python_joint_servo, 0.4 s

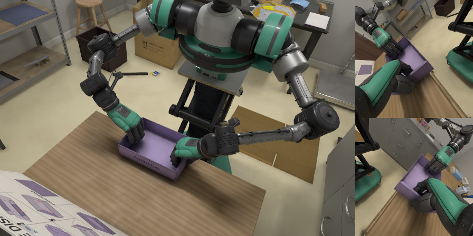R joints 58 43 -49 98 93 -82 -53, 470 -107 25, 0 0 -100, -11 99 0, 7, tips 15 43 122, 21 65 124, 4 64 124, -13 63 121, -27 65 109. L joints 65 47 -59 99 98 -75 -54, 470 110 23, 1 0 -100, 10 99 0, 1, tips 15 -44 122, 21 -61 124, 4 -60 124, -12 -58 120, -27 -61 109. Torso joints 228. Base. Camera 922 256 688, -65 -28 -71, -47 88 8
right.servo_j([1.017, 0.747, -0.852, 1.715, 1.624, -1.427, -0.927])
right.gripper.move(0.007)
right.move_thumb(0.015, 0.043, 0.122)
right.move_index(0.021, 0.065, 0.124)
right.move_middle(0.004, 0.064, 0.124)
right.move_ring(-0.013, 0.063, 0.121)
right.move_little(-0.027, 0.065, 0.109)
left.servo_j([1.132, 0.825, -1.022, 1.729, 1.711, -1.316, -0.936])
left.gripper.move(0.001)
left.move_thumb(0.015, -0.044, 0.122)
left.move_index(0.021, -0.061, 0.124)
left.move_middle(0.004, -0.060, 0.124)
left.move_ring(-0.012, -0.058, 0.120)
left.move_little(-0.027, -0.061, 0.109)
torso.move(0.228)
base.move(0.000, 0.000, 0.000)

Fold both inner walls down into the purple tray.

right.servo_j([1.072, 0.666, -0.864, 1.559, 1.613, -1.455, -0.994])
right.gripper.move(0.000)
right.move_thumb(0.018, 0.065, 0.111)
right.move_index(0.021, 0.052, 0.120)
right.move_middle(0.004, 0.059, 0.122)
right.move_ring(-0.013, 0.061, 0.120)
right.move_little(-0.027, 0.064, 0.109)
left.servo_j([1.173, 0.737, -1.023, 1.574, 1.706, -1.352, -1.000])
left.gripper.move(0.000)
left.move_thumb(0.016, -0.062, 0.114)
left.move_index(0.020, -0.050, 0.119)
left.move_middle(0.004, -0.056, 0.123)
left.move_ring(-0.012, -0.055, 0.118)
left.move_little(-0.028, -0.060, 0.109)
